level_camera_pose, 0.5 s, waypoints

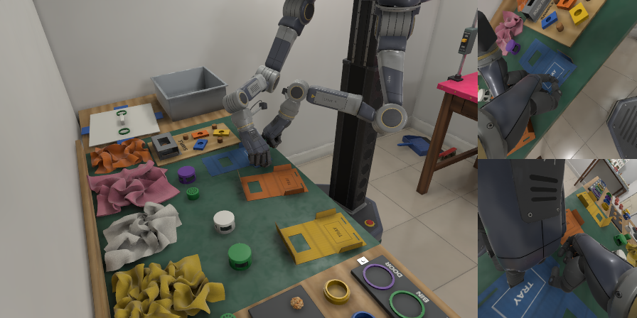R 27 693 992, -5 100 7, 59 9 -80, 13, tips 17 27 107, 17 67 108, 6 44 74, -10 40 66, -21 39 60. L 103 679 1074, 21 98 3, 97 -22 11, 0, tips 33 -78 95, 29 -109 122, 5 -40 64, -10 -37 59, -22 -38 54. Base. Camera 1523, -4 56 83, 100 6 0
R507673498495600507559509420013t500500500i500500500m500500500r500500500l500500500 L526670518521598503597478511000t500500500i500500500m500500500r500500500l500500500 B500500500

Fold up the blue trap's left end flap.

R507677499495600507559509420013i500500501 L528674518523597503597477511000m500499500
